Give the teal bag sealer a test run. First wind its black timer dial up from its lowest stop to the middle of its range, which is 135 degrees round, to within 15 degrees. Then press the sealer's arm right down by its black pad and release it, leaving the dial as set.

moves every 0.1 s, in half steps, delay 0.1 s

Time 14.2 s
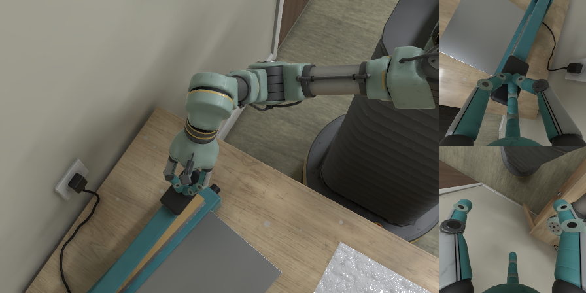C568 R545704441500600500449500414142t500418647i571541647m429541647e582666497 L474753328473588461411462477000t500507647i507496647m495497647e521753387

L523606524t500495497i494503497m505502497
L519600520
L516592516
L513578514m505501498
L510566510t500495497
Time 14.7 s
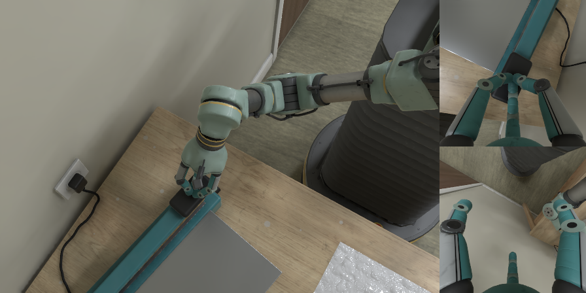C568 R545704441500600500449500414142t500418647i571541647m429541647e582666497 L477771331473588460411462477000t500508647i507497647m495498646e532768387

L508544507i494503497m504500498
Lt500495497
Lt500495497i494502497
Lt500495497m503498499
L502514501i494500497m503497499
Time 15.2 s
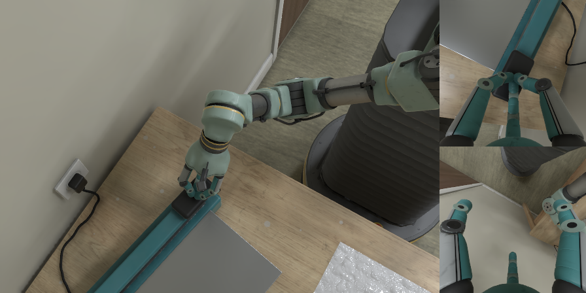C568 R545704441500600500449500414142t500418647i571541647m429541647e582666497 L478775332472587460411461476000t500510647i508499646m496500645e535771387

hold
L502512501t500496498i495500498m502496500
L502504501t500506500i504495501m492491503
L500490500t500524501i520485502m475480504
L497462496t500533500i531479501m466475503
L495430493t500532499i529480500m466477503
L491400488m464478501
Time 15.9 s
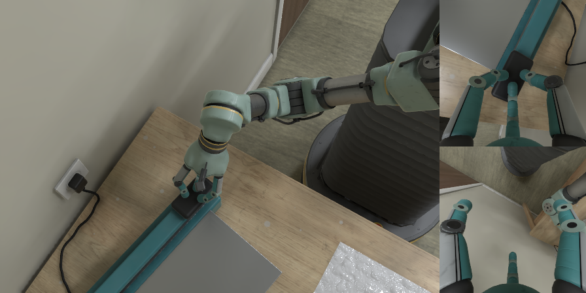C568 R545704441500600500449500414142t500418647i571541647m429541647e582666497 L478774332473588461411462476030t500530648i522489648m487492644e533770387

L487382482t500507499i508495499m469483499
L482374474i502498500m473485499
L476370469t500499500m479489499
L474372468495502502500t500499500m485493500
L481374473490502506500t500499500m490496501
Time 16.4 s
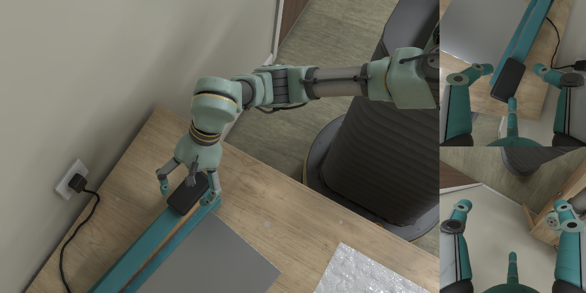C568 R545704441500600500449500414142t500418647i571541647m429541647e582666497 L474751327473588461411462476082t500547646i540477647m453472644e518748385

L504384500482502513500t500499500m494498501
L532396534475502520500t500499500m498500502
L560414565471502523500t500499500m500500502
L572430581470502525500t500499500i499501500m509504501
L560454565479502518500t500499500m512506500
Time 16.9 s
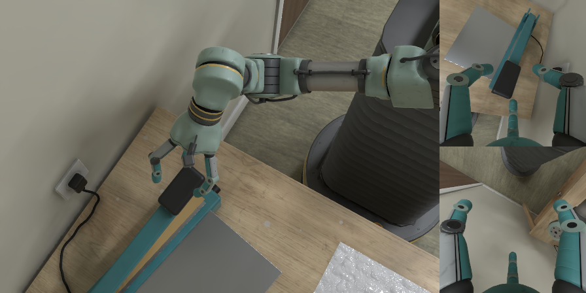C568 R545704441500600500449500414142t500418647i571541647m429541647e582666497 L475732328465581452414452482085t500546646i540477647m448471646e516743388

hold
Lm506503500
L506496501
hold
hold
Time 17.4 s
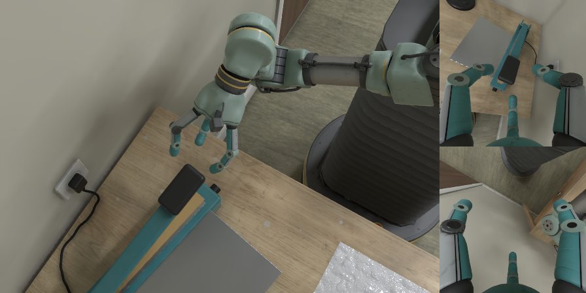C568 R545704441500600500449500414142t500418647i571541647m429541647e582665497 L482726336459573446418444488074t500545646i539478647m460477646e520746394

hold
hold
L505494503
hold
hold
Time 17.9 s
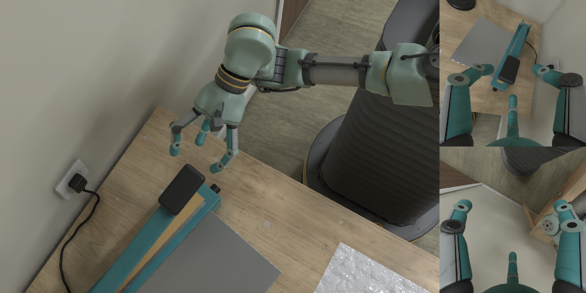C568 R545704441500600500449500414142t500418647i571541647m429541647e582665497 L482726337459573445418444488074t500545646i539478647m461478646e520746394

L503496502
hold
hold
hold
hold
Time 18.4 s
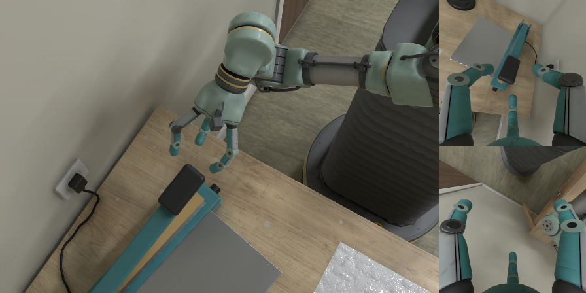C568 R545704441500600500449500414142t500418647i571541647m429541647e582665497 L482726337459573446418444488074t500545646i539478647m461478646e520746394

hold
hold
hold
hold
hold
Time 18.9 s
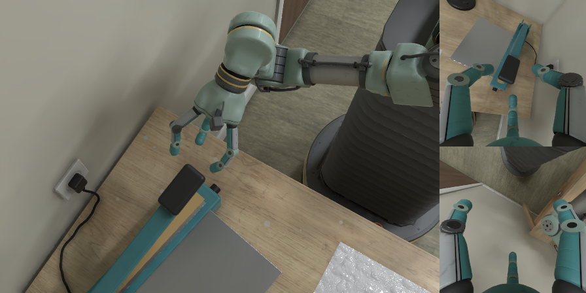C568 R545704441500600500449500414142t500418647i571541647m429541647e582665497 L482726337459573446418444488074t500545646i539478647m461478646e520746394

done
